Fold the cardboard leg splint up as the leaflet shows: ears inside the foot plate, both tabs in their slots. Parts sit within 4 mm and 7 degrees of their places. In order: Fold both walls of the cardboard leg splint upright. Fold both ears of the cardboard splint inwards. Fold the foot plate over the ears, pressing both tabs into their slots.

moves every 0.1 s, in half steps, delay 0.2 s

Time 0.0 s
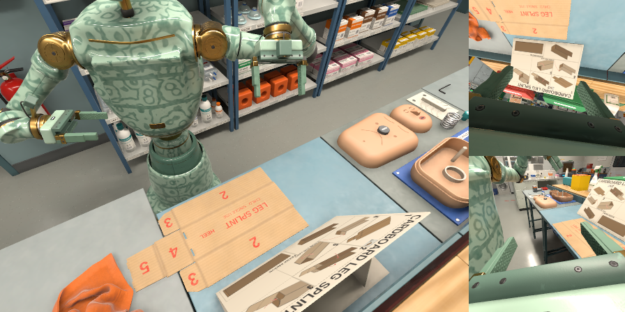C550 R404621380598513517519478404110e303647416 L525600384506575435597512523110e555610461

hold
B502501504
B506503514
L502500500 B512506527
B517510539
B522512548
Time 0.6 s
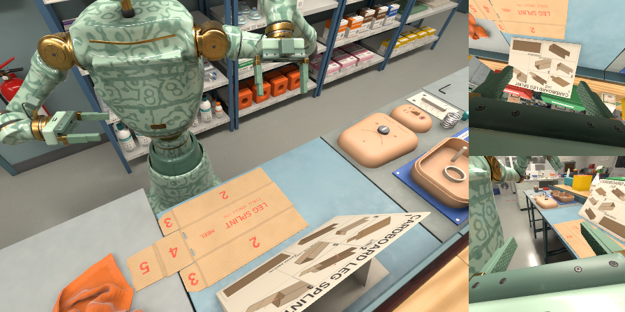C550 R405621379597512519521478405110e304647413 L527600385507575435596512525110e556610462

R502498502 B525514556
B526515560
B527516561
B526515559
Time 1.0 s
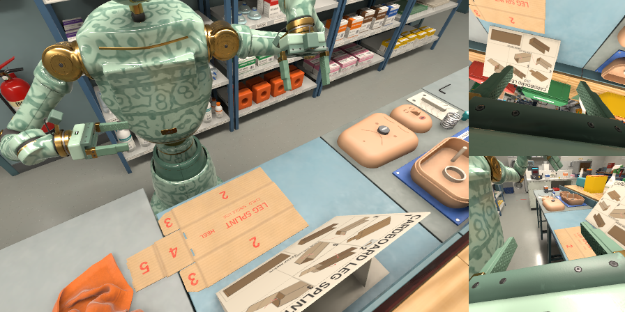C550 R428621369593512534536478409110e320647390 L547600395518575437591512540110e562610474

B523514554
B520511545
B515508534
L496498500 B509505521
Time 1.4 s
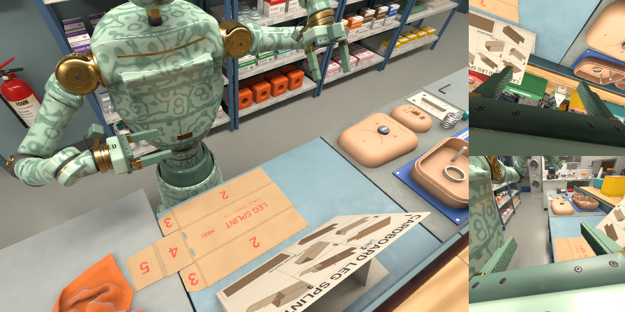C550 R453621363586513550551479417110e343647364 L567600409528575441583512555110e567610490

hold
hold
hold
hold
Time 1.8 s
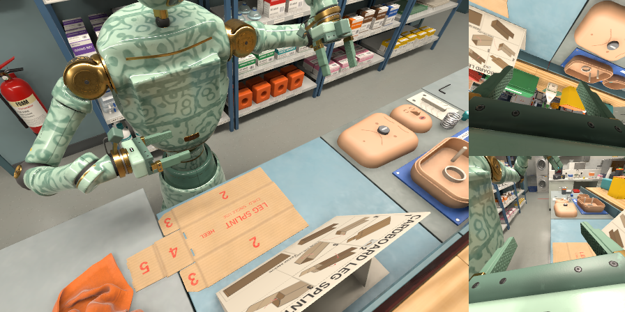C550 R461621363583513554556478420110e354647355 L572600414531575442580512559110e568610496

hold
hold
hold
R506504488478496494500 L506526492496488518500
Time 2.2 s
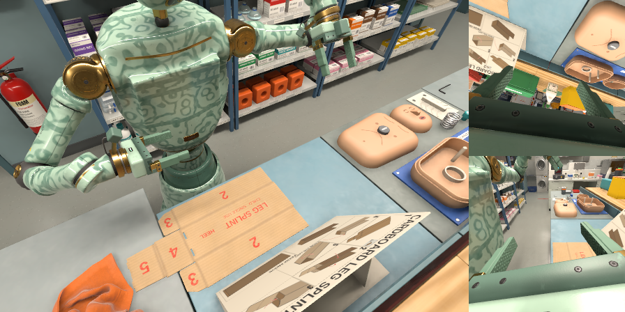C550 R461621363583513554555478420110e354647356 L571600414531575442580512559110e568610496

R515510474454492489500 L512554482491474538500
R521514466444488487500 L513572472489466548500
R519516466442486487500e543502473 L505580464491464552500
R517518466442484485500 L493586456495464556500
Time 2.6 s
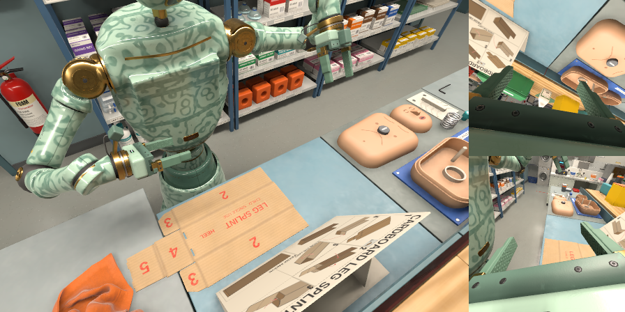C550 R462622360582518554556463426110e357646353 L573606412526578442571525566110e568613495

R517520466442482485500 L483588448497466554500
R519520466442480487500 L471586443499468552500
R519522466444478487500e544498479 L459582437503470550500e512492478
R517524466446476487500e544500483 L449576435505472548500e515500460
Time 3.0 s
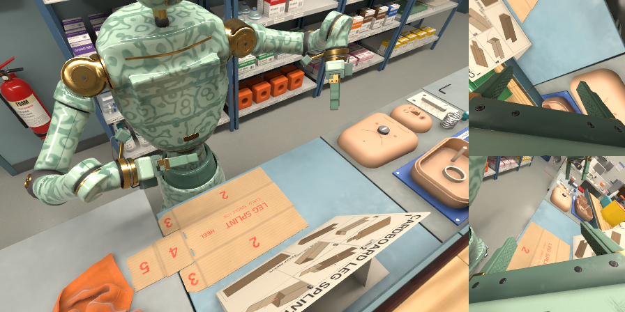C550 R467627351578535552558428462110e366647348 L572626401507583444531551580110e567619494

R517526466446474489500e542498483 L443568433507476544500e511532440
R517526466446472489500e542494483 L433560433509480538500e504558422
R517526466446470489500e542494485 L425556434511482534500e496564414
R517528466448468489500e542496487 L421550436513482532500e490558416
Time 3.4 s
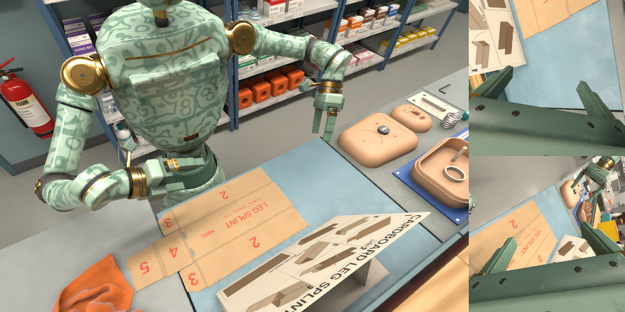C550 R471632344572549549553416506110e376646343 L561643388489584448496552585110e570621486

R515530466450466491500e542496489 L417544440513484530500
R515530466450464491500e542494491 L413538442513486526500
R517530466450462491500e542494493 L409532446514488522500
R517532466452460493500e544494493 L405528448514490520500
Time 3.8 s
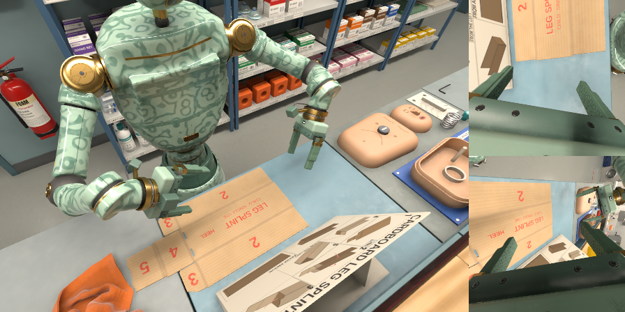C550 R475639336565562545540423549110e385645341 L544654374475585453473540588110e568633467

R517532464454460493500e544496495 L403524452514490518500
R515532464456458495500e544496497 L403518456514490514500
R515532466456456495500 L399512460514492512500
R515534466458454495500 L397508466514492508500
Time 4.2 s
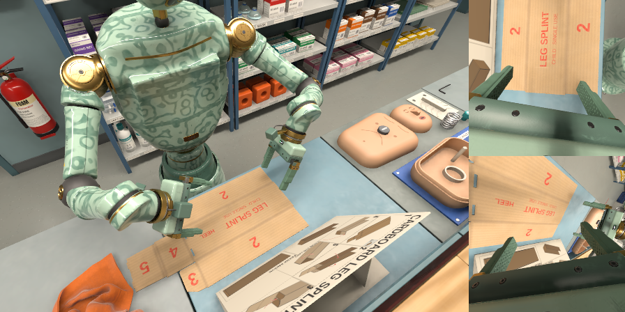C550 R479646328556573539515445582110e394644339 L524661363466586461461525589110e563640449

R515534464460454497500 L397504470512492506500
R515536466462452499500 L395504472512492504500e450506425
R517534466462450499500 L396504478512492504500e445506427
R517536466464450499500 L394504482510494500500e445500431
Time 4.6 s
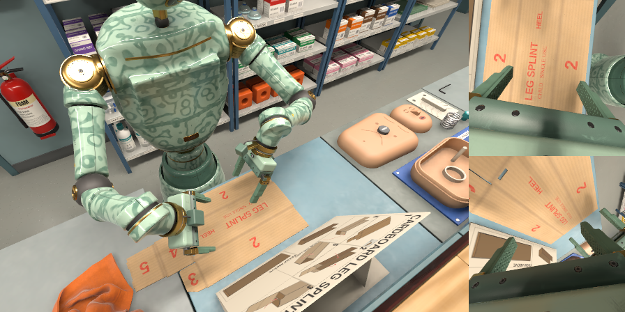C550 R482653320545583533482473594110e404643339 L502663355463587468454513588110e555642432

R517536464468452501500 L396504486510494498500e443496433
R517536466480470500500 L410502490506494498500
R517534470 L430502495504494498500
R512520482 L462500499
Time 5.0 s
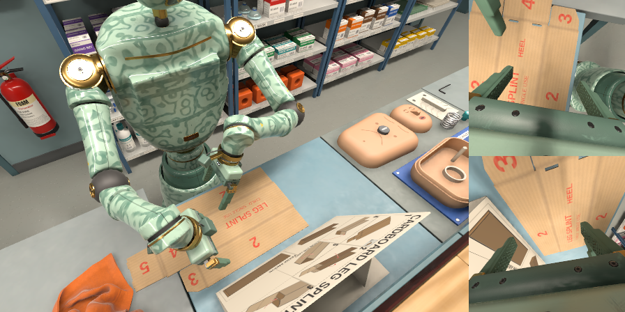C550 R486661312534590526449494586110e415641341 L479665351465590474450505586110e543642416

hold
hold
L500500502
hold
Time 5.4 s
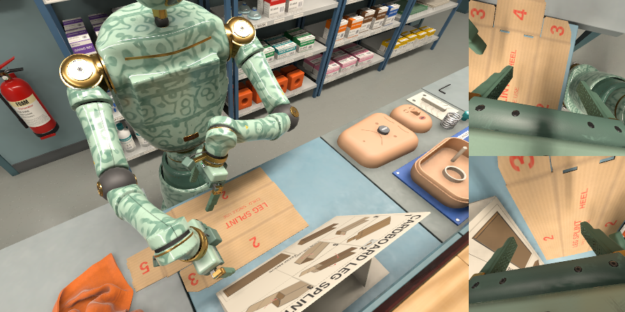C550 R488665309534590526448496585110e420640343 L472665350466591475448504585110e537642411

hold
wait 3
R498516504 L504520502500498500500
R496538506e502524518 L508542502
R496552506500502500500 L510558502500496500500
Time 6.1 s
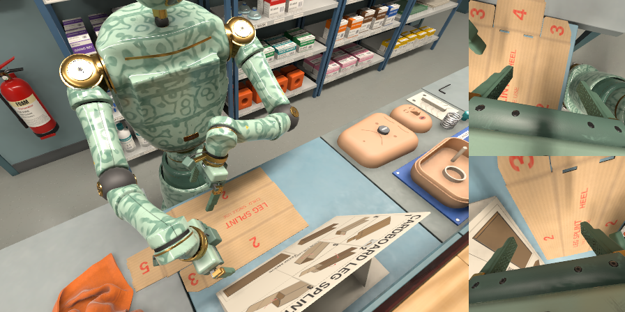C550 R488665309534591525448496585110e420640343 L472665350466590475448504585110e537642411

R498554504 L508562502
R498544504 L504552502500498500500
R498532502 L502538500
R500526502 L500530500
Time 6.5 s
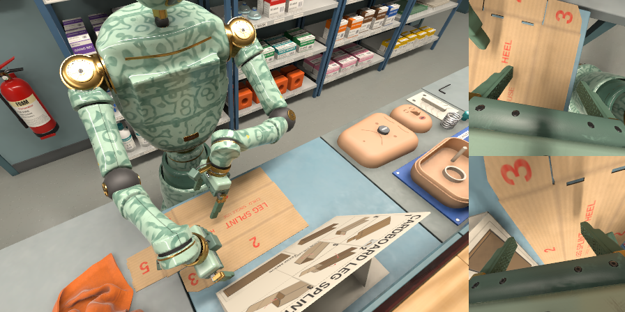C550 R487676310534591525449496586110e420645346 L474678351467591474446504584110e536648416

R500522502 L500524500
R500512500 L500518500
hold
R498508500 L500516500
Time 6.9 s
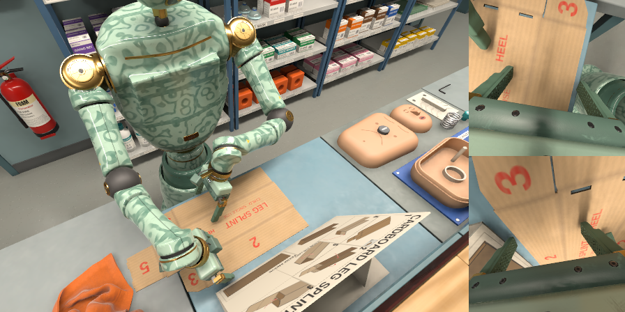C550 R487681310535590524449497586110e419647348 L475682350466590474446503584110e535651419

hold
hold
R496506504 L502510496
R494504508 L506506492
